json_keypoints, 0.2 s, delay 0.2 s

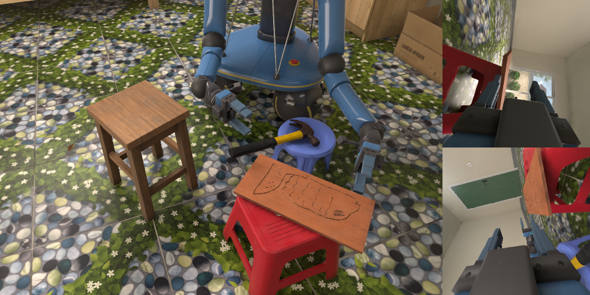R 625 125 345, 43 90 -7, -7 -5 -100, 64. L 655 497 276, 100 -1 0, 0 0 100, 64. Camera 1368 370 1004, -65 -29 -70, -41 91 0
{"right": {"points": [573.8, 16.4, 353.1, 627.6, 126.7, 386.6, 622.0, 122.8, 302.9]}, "left": {"points": [535.4, 498.0, 276.6, 655.5, 497.1, 318.2, 655.2, 497.0, 234.2]}}

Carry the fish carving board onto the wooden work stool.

{"right": {"points": [573.8, 16.4, 352.7, 627.6, 126.6, 386.2, 622.0, 122.8, 302.5]}, "left": {"points": [567.3, 495.6, 238.7, 687.4, 496.4, 280.4, 687.2, 496.3, 196.4]}}
